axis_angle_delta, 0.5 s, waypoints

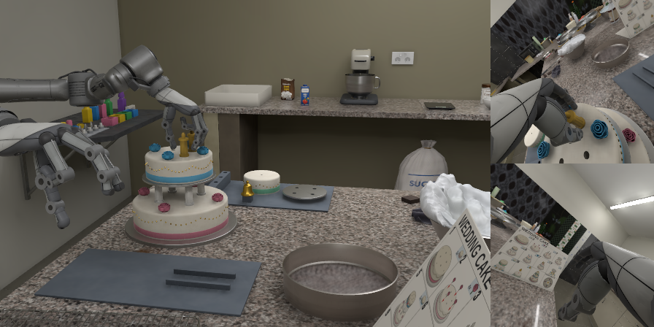R 686 -563 322, 49 -29 -82, 71 -41 57, 89, tips 10 -2 134, 26 103 135, 7 104 135, -11 44 71. L 759 113 240, 0 0 -100, -99 13 0, 39, tips 14 -22 134, 25 -78 136, 7 -77 135, -11 -45 68. Base. Camera 874 -1222 547, 3 96 -26, 100 -4 -1

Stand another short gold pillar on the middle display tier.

right position: 0.0 0.1 0.0; rotation: 0.93 0.37 -0.05 0.4; gripper: 8.8; thumb: 0.0 0.1 0.0; index: 0.0 -0.1 0.0; middle: 0.0 -0.1 0.0; ring: 0.0 0.0 0.0
left position: 0.1 0.0 1.4; rotation: 0.84 0.52 -0.18 0.3; gripper: 3.8; thumb: 0.0 -0.2 0.0; index: 0.0 0.0 0.0; middle: 0.0 0.0 0.0; ring: 0.0 0.2 0.2
base: 0.0 0.0 0.0
